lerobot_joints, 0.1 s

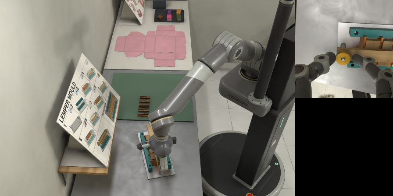R joints -91 50 -7 72 -12 68 100, 92 673 98, 0 0 -100, 82 -57 0, 32, tips 0 -28 176, 30 100 174, 0 27 178, -30 99 174. Torso joints 709. Base. Camera -472 1307 1269, 52 -52 -68, -72 -70 -2
{"j1.pos": -91.4, "j2.pos": 50.3, "j3.pos": -6.9, "j4.pos": 72.5, "j5.pos": -12.5, "j6.pos": 68.0, "j7.pos": 99.8, "grip.pos": 21, "thumb_x.pos": 0.0, "thumb_y.pos": -28.3, "thumb_z.pos": 175.9, "index_x.pos": 30.3, "index_y.pos": 99.6, "index_z.pos": 173.7, "middle_x.pos": 0.0, "middle_y.pos": 26.5, "middle_z.pos": 178.2, "ring_x.pos": -30.3, "ring_y.pos": 99.4, "ring_z.pos": 173.5, "t1.pos": 709.2, "forward.pos": 0.0, "left.pos": 0.0, "turn_left.pos": 0.0}

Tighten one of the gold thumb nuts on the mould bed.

{"j1.pos": -87.9, "j2.pos": 50.0, "j3.pos": -0.9, "j4.pos": 72.7, "j5.pos": -18.0, "j6.pos": 67.5, "j7.pos": 76.3, "grip.pos": 21, "thumb_x.pos": 0.0, "thumb_y.pos": -28.0, "thumb_z.pos": 175.7, "index_x.pos": 30.3, "index_y.pos": 110.6, "index_z.pos": 167.6, "middle_x.pos": 0.0, "middle_y.pos": 26.4, "middle_z.pos": 178.1, "ring_x.pos": -30.3, "ring_y.pos": 109.4, "ring_z.pos": 168.5, "t1.pos": 709.2, "forward.pos": 0.1, "left.pos": 0.1, "turn_left.pos": 0.0}
